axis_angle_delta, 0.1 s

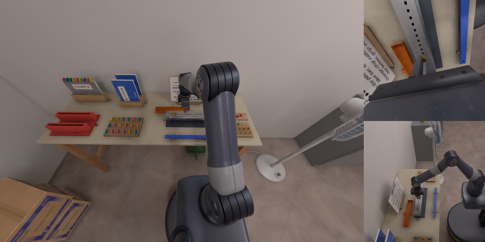R 580 131 129, 0 0 -100, -100 1 0, 10. Base. Head 0 52. Camera 17 154 723, 62 0 -79, 0 -100 0

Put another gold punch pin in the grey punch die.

position: 0.6 3.8 -0.2; rotation: 0.87 -0.49 0.09 0.3; gripper: 0.0
base: 0.0 0.0 0.0
head: -0.1 0.0
